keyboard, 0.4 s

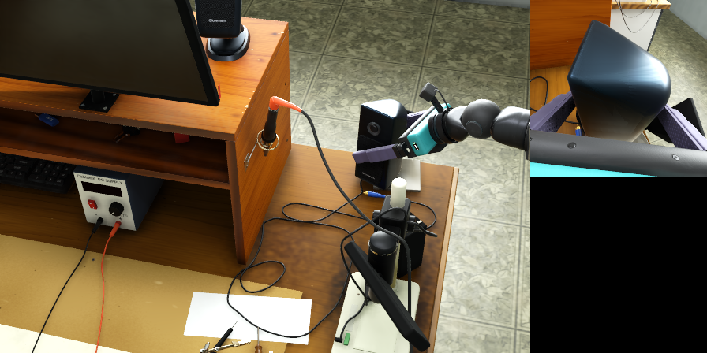R 195 1057 1269, -64 58 50, 62 1 78, 123. Camera 1149, -3 67 74, 100 4 0

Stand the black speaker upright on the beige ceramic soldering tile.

> d14 r12 s11
